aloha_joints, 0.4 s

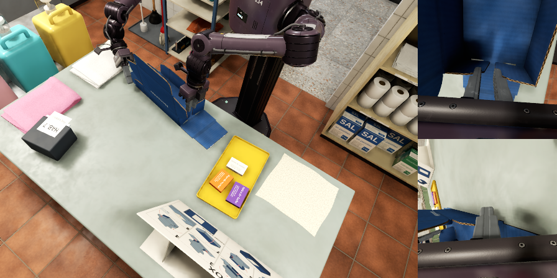R joints 75 50 -87 73 -43 35 124, 619 -167 899, 21 78 -59, 6 -61 -79, 0. L joints 116 28 -119 102 -67 12 -101, 505 116 934, 13 1 -99, -99 -11 -13, 19. Torso joints 690. Base. Camera 916 622 1749, -39 -36 -85, -78 62 9
[2.022, 0.484, -2.078, 1.777, -1.174, 0.208, -1.770, 0.17, 1.314, 0.875, -1.517, 1.270, -0.751, 0.616, 2.165, 0.00, 0.690, 0.000, 0.000, 0.000]

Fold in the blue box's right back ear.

[1.997, 0.477, -2.095, 1.762, -1.161, 0.198, -1.781, 0.20, 1.279, 0.978, -1.507, 1.523, -0.678, 0.491, 2.265, 0.00, 0.689, 0.000, 0.000, 0.000]
